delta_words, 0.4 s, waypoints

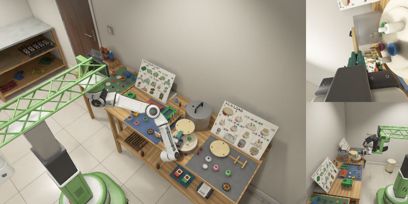R 161 1340 997, 51 -1 86, 0 100 1, 8. Base. Camera 2305, -3 71 71, 100 4 0

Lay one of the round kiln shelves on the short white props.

R left 5 down 30 near 41 tipaway 0 close 7 B500500500
